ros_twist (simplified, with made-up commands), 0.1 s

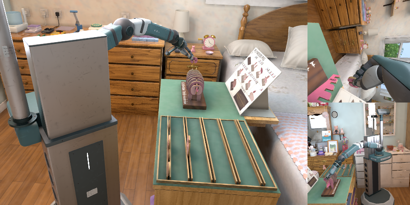R 192 -833 202, -40 -55 -74, 78 -63 4, 1, tips 14 39 125, 21 54 126, 5 56 125. Base. Camera -886 228 706, 71 -51 -49, -57 -82 3

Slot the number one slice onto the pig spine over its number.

twist: {linear: {x: 0.003, y: 0.003, z: -0.084}, angular: {x: 0.00, y: 0.00, z: 0.00}}
gripper: {position: 0.000}
thumb: {thumb_x: 0.000, thumb_y: 0.000, thumb_z: 0.000}
index: {index_x: 0.000, index_y: 0.000, index_z: 0.000}
middle: {middle_x: 0.000, middle_y: 0.000, middle_z: 0.000}
cmd_vel: {linear: {x: 0.000, y: 0.000}, angular: {z: 0.00}}
